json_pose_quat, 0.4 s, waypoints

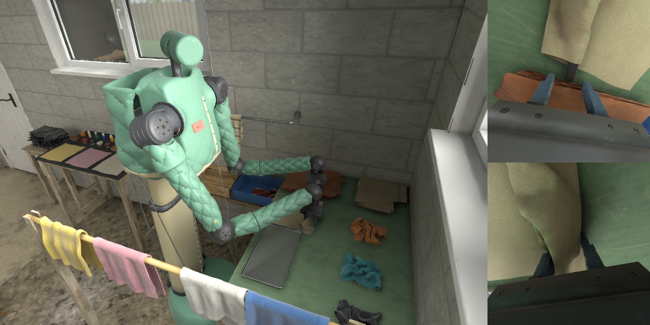R 630 189 817, 0 0 -100, 100 0 0, 43. L 603 414 854, 0 0 -100, -100 -7 0, 51. Base. Camera 837 -1029 1974, -37 77 -53, 92 40 -6
{"right": {"position": [0.630, 0.189, 0.817], "rotation": [0.000, -0.706, -0.709, 0.000], "gripper": 0.043}, "left": {"position": [0.603, 0.414, 0.854], "rotation": [0.001, 0.731, -0.683, 0.001], "gripper": 0.051}, "base": [0.000, 0.000, 0.000]}

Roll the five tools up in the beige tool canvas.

{"right": {"gripper": 0.041}, "left": {"position": [0.603, 0.413, 0.834], "rotation": [-0.003, 0.731, -0.682, 0.001], "gripper": 0.045}}
